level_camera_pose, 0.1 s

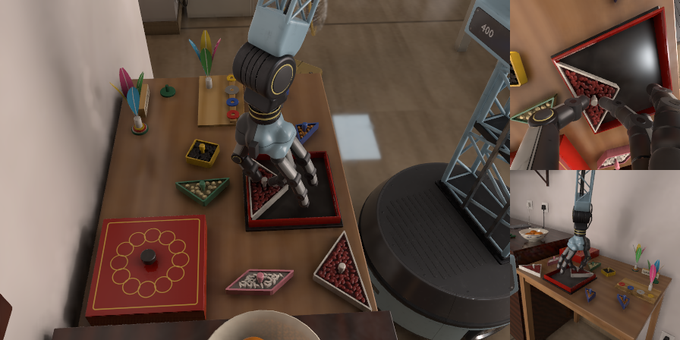R 25 762 638, 3 100 -2, 92 -3 -38, 15, tips 0 -22 175, 30 97 175, 0 17 177, -30 97 175. Base. Camera 818, 0 76 65, 100 0 0
R506691410503600498592497462015t500500500i500500500m500500500r500500500 B500500500

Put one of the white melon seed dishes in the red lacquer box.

R506689410503600498592497462034t500492500i500517490m500510500r500517490
